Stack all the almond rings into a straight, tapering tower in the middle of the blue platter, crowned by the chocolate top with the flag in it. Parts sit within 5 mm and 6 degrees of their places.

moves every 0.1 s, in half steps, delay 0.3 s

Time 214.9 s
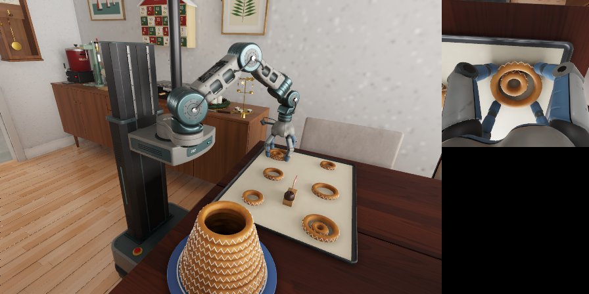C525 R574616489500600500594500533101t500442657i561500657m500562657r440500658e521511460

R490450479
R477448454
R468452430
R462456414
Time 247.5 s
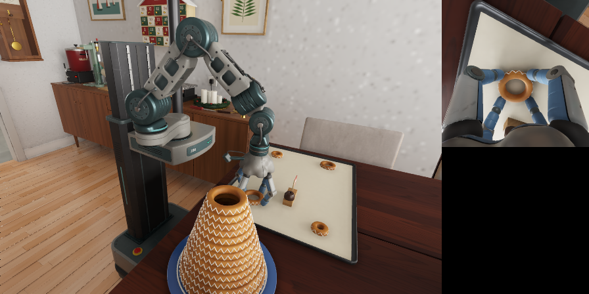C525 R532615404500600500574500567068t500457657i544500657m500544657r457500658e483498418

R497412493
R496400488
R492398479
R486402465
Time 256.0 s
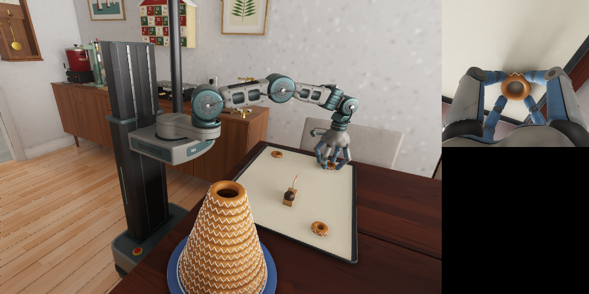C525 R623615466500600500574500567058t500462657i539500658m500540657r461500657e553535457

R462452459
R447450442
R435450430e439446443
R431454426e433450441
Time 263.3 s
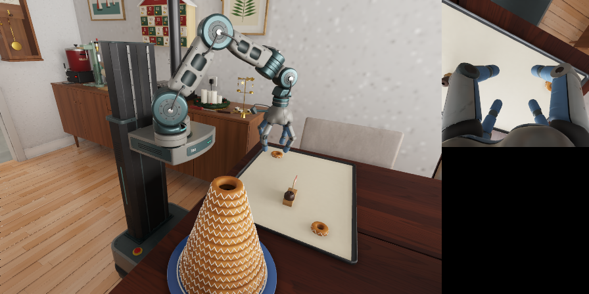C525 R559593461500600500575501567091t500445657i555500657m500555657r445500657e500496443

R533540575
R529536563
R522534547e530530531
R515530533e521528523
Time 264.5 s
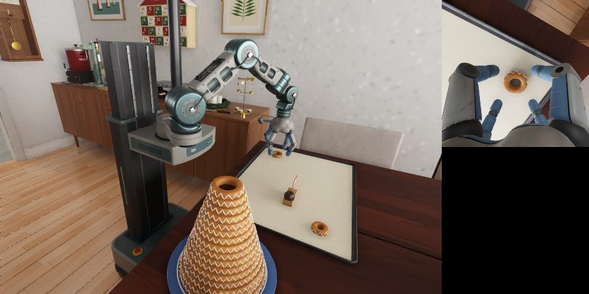C525 R572611489500600500574500567091t500445657i555500657m500555657r445500657e518508459

R502520501t500512500i488500500m500488500r512500500
R502522501t500512500i488500500m500488500r512500500
R502518501t500511500i488500500m500488500r512500500
Rt500511500i488500500m500488500r511500500
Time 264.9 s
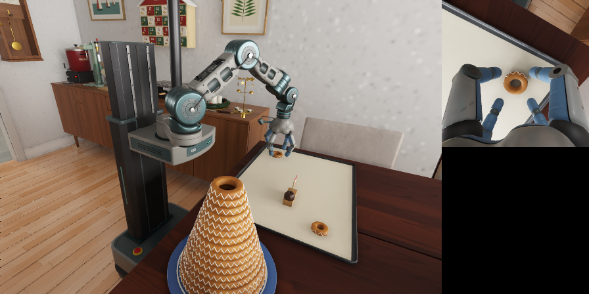C525 R572613489500600500574500567071t500455657i545500658m500546657r454500657e519509459

Rt500511500i488500500m500488500r511500500
R500500500t500502500i498500500m500498500r502500500
Rt500502498i495500497m500495497r504500498
hold
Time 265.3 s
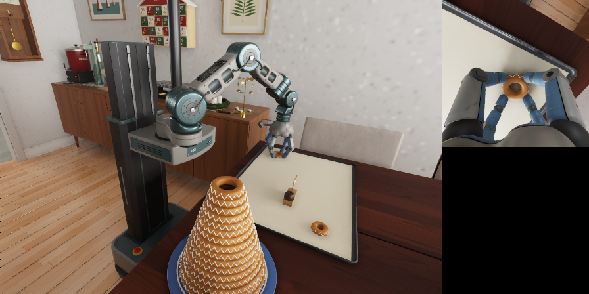C525 R572616489500600500574500567049t500466658i534500658m500535658r466500658e519511460

R500500500
R500494500
R500486500
R499476497
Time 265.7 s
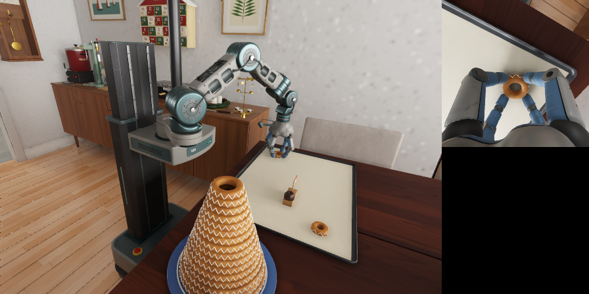C525 R572616489500600500574500567049t500466657i534500657m500534657r466500657e519511460

R494462487
R487454473
R477448447
R467448425
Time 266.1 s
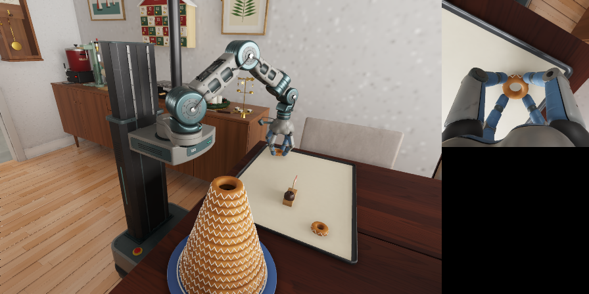C525 R572611488500600500574500567049t500466657i534500657m500534657r466500657e517508458

R461448412
R459450408
R458452405
R457454404
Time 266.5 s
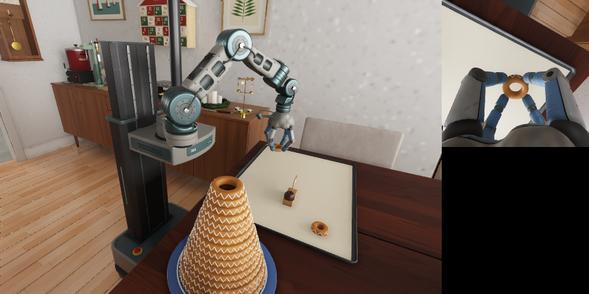C525 R565600474501600500574499567049t500466657i534500657m500534657r466500657e507499449

R457456404
R458458405e436484459
R457458404
R457458404
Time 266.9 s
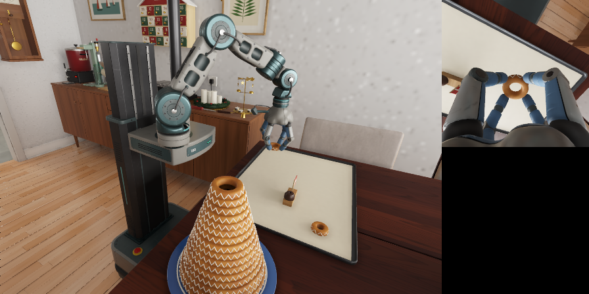C525 R556590453501600501574499567049t500466657i534500657m500534657r466500657e493492438

R460460403
R458460402
R457460404
R457460404
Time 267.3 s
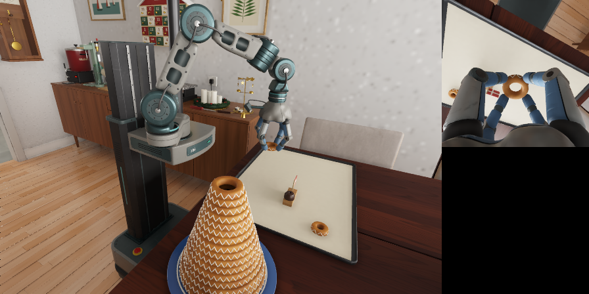C525 R547581432500600501574499567049t500466657i534500657m500534657r466500657e480489430

R458462402
R458462402
R458462402
R457464404
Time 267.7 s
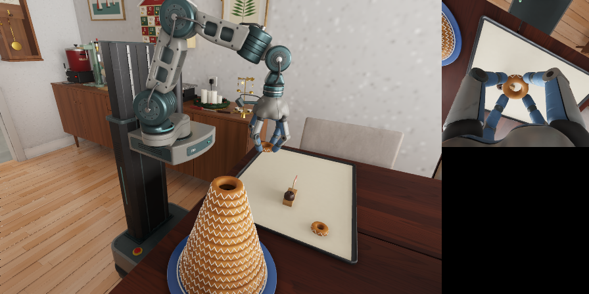C525 R538572411500600501574499567049t500466657i534500657m500534657r466500657e470486425

R458464402
R458464402
R456466401
R456466401e493512470
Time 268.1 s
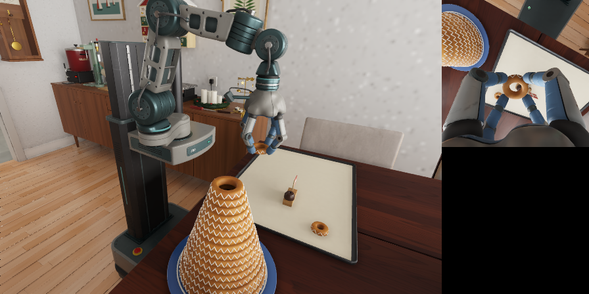C525 R528564390500600501574499567049t500466657i534500657m500534657r466500657e464486421

R456468401e496516465
R456470401
R460474403
R464478408
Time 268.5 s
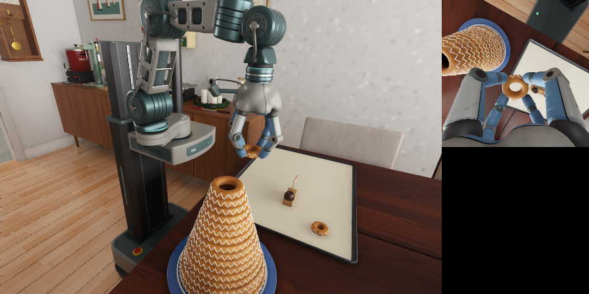C525 R519557369500600501574499567049t500466657i534500657m500534657r466500657e463488414

R464484418
R468490427
R475500439
R482510453
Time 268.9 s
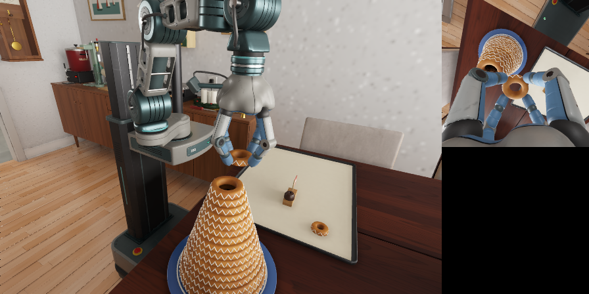C525 R510552349500600501574500567049t500466657i534500657m500534657r466500657e464491404

R489522472
R494528487
R498524496
R500516500
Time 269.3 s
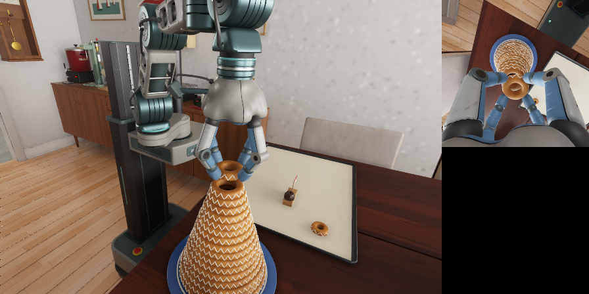C525 R506555339500600501574500567049t500466657i534500657m500534657r466500657e465495398

R502508501
Ri496499499m501496499r504499498
hold
hold
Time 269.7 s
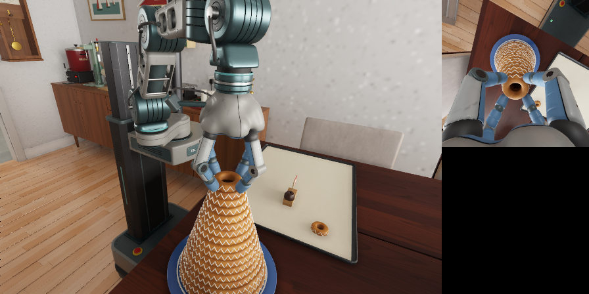C525 R505558339500600500574500567049t500466657i534500657m500534657r466500657e465495398

Rt500501500i498500500m500498500r502500500
R500496500t500499500i499500500m500499500r500500501
R500486500t500498500i502500500m500502500r498500500
R502474501t500496500i504500500m500504500r496500500
R508464505t500490500i511500500m500511500r489500500
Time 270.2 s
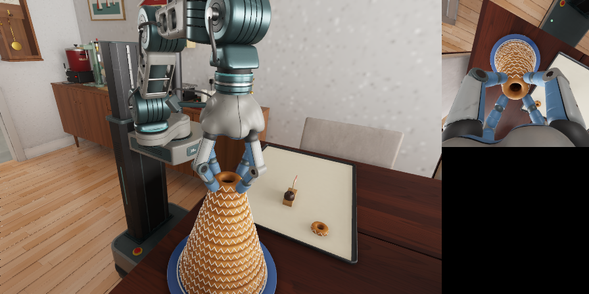C525 R505558339500600500574500567050t500465657i535500657m500535657r465500657e465495398

R523458512t500486500i514500500m500514500r486500500e525490509
R548468521e546486517
R574484533t500494500e559484523
R589504542m500503500r497500500e555492521
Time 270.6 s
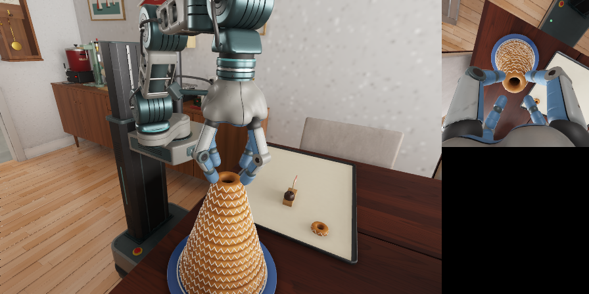C525 R507551340500600500575500567070t500455657i544500658m500544657r456500657e467494399

R596516547e552500514
R598526548e552506512
R599532546e556510509
R597540545
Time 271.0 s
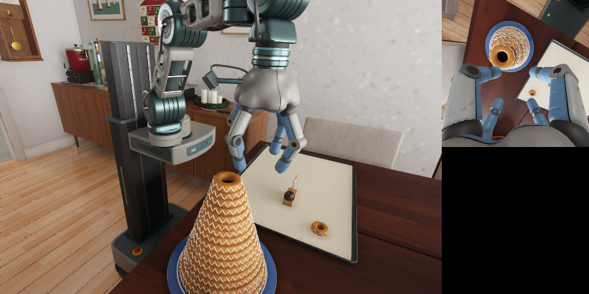C525 R525550348500600500575500567081t500450657i550500657m500550657r450500657e479492403

R594544543
R591552543
R587558541
R582566538
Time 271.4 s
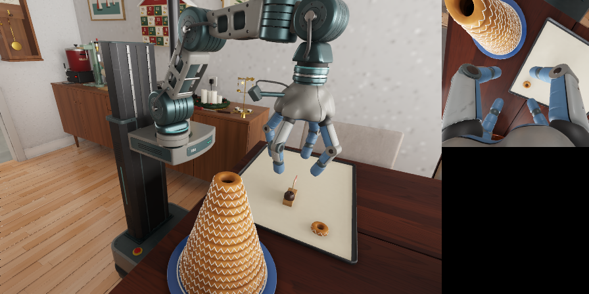C525 R546558357500600500574500567082t500450657i550500657m500550657r450500657e492495405

R575572535
R565582532
R557592526
R543600518
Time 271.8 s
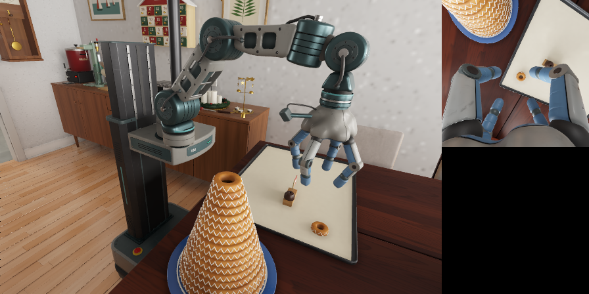C525 R564572366500600500574500567082t500450657i550500657m500551657r450500657e505501406

R529600514
R516594508
R508584505e515534491
R503568502e509532489
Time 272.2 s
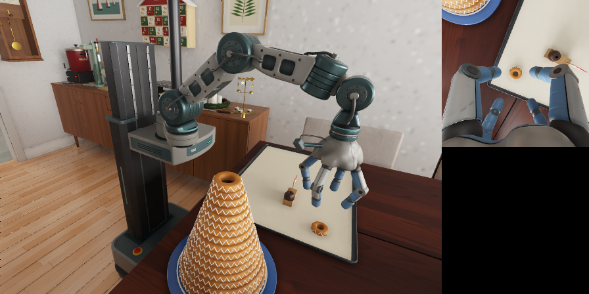C525 R574593370499600500574500567082t500450657i550500657m500551657r450500657e514508406

R501550498
R499534497
R500522500
hold
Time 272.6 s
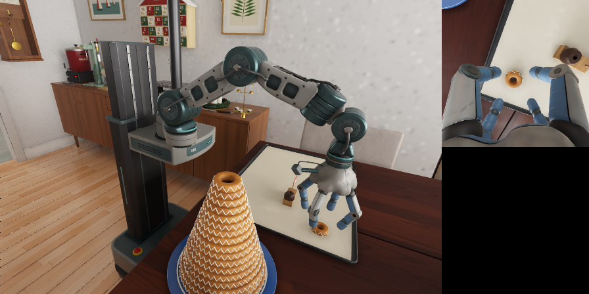C525 R575608371500600500574500567082t500450657i550500657m500551657r450500657e517515404

R497502501
hold
R500500500
R501502498t500505500i494500500m500494500r505500500
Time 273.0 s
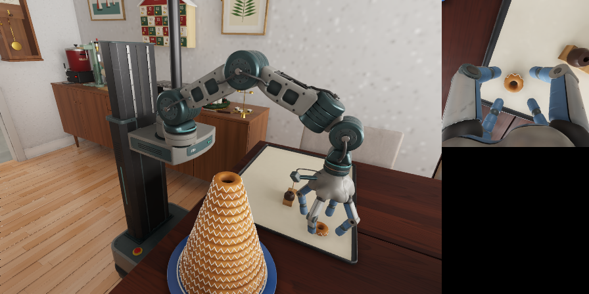C525 R575611371500600500574500567082t500450657i550500657m500551657r450500657e518516403

R504512498t500511500i488500500m500488500r512500500
R506520494t500511500i488500500m500488500
R505522496t500511500i488500500m500488500r512500500
R501516498t500511500i488500500m500488500r511500500
R500508500t500511500i488500500m500488500r511500500
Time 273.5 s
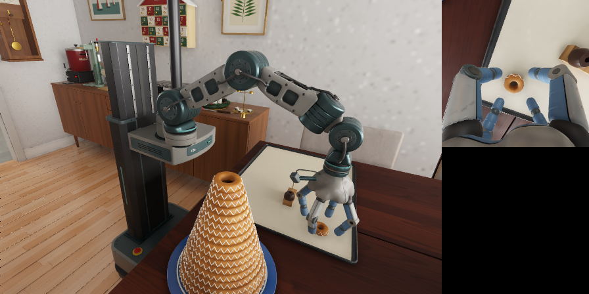C525 R575613371500600500574500567067t500457657i543500658m500543657r457500657e519518403

Rt500511500i488500500m500488500r511500500
Ri493500500m500493500r511500500
Rt500501498i495500497m500495497r503500498
Rt500502498r504500497
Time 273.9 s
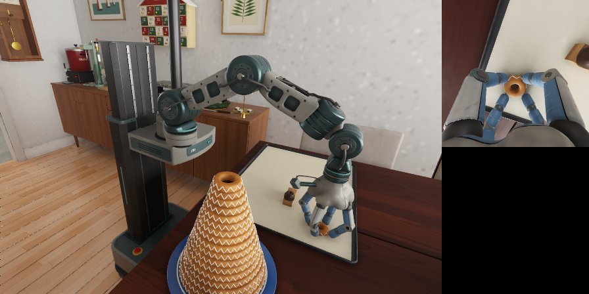C525 R576616370500600500574500567041t500470657i530500658m500530658r469500657e519519402

Ri494500497
R500496500t500502499i496500498m500496498r503500498
R500486500
R500474500
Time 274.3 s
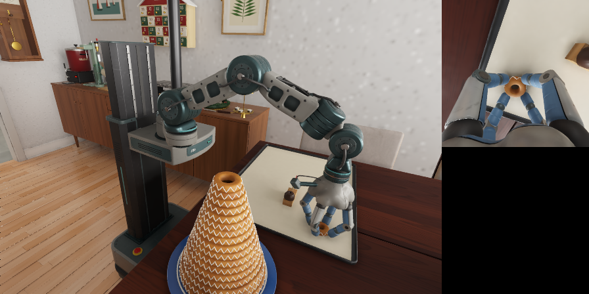C525 R576616370500600500574500567040t500470657i529500658m500530657r470500657e519519403

R498456499i495500498m500495498
R494436498
R481416493
R466406486
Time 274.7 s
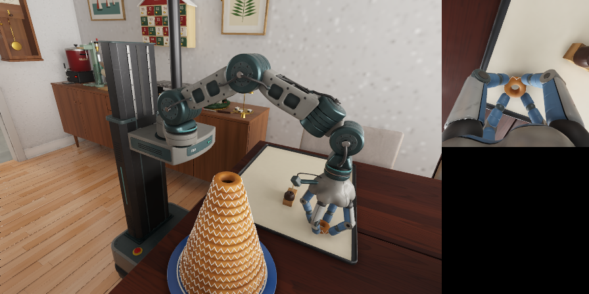C525 R576612370500600500574500567041t500470657i530500657m500530657r470500657e518516403

R453408477
R443414474
R434422470
R429426469
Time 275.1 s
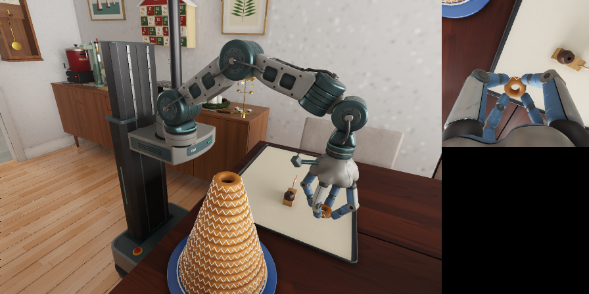C525 R571594368500600500574500567040t500470657i529500657m500529657r470500657e510506404

R426430467
R424432466
R423436465
R421438464
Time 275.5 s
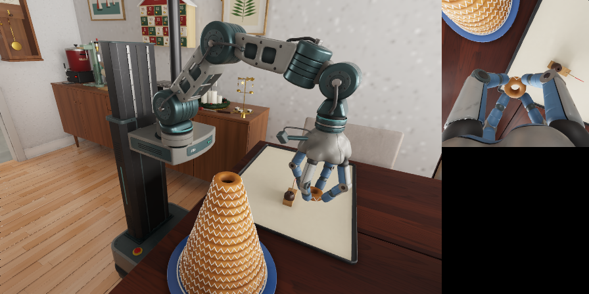C525 R556577362501600500574500567040t500470657i529500657m500529657r470500657e498498404

R419440463
R418442462
R417446464
R417450464e453494492
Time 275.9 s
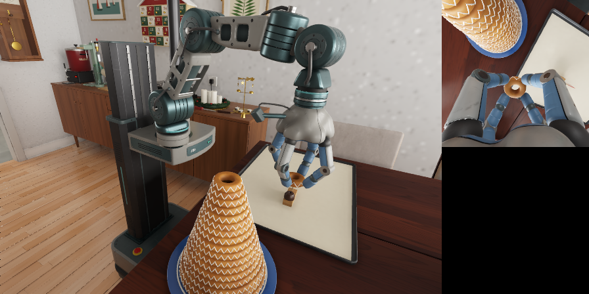C525 R540563354501600500574500567040t500470657i529500657m500529657r470500657e486494404

R423458465
R429466467
R438476470
R445486475
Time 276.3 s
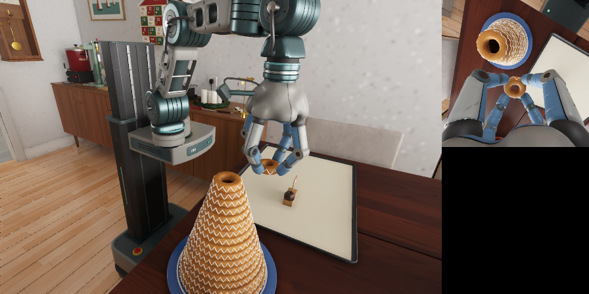C525 R520551345500600500574500567040t500470657i529500657m500529657r470500657e476492402

R455502481e482496498
R466516486e489496502
R484526492e496498502
R495530497
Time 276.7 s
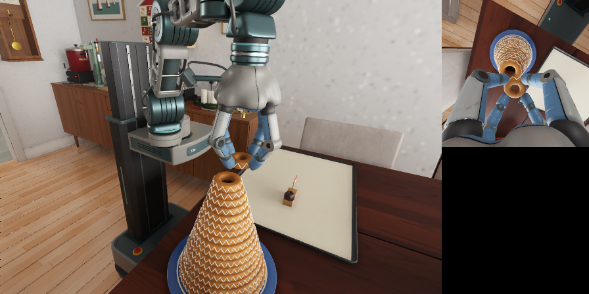C525 R509548340500600500574500567040t500470657i529500657m500529657r470500657e470491401

R498524499
R500514500
hold
R502502501
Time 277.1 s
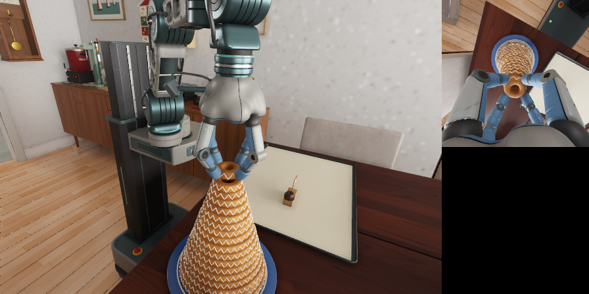C525 R505553339500600500574500567040t500470657i529500657m500529657r470500657e470491401

hold
hold
R500500500i496499499m500497499r503499499
R500496500t500501500i499500500m500499500r501500500
